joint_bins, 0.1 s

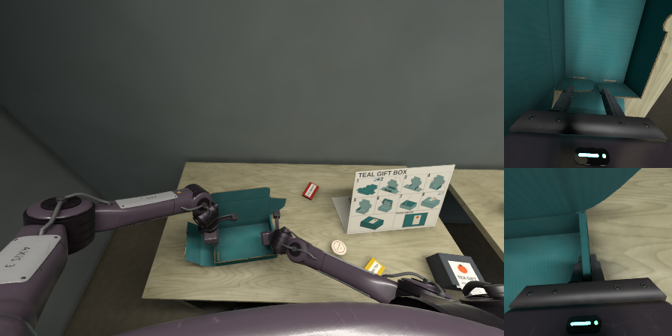R joints 8 28 -57 80 3 -46 58, 437 -132 23, 47 1 -88, 1 -100 0, 10. L joints 62 23 -106 75 -55 -20 51, 433 106 82, 4 0 -100, -100 -1 -4, 54. Torso joints 935. Base. Camera 121 -9 862, 64 -7 -77, -11 -99 0

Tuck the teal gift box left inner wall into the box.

128 128 128 128 128 128 128 21 128 128 128 128 128 128 128 130 128 128 128 128
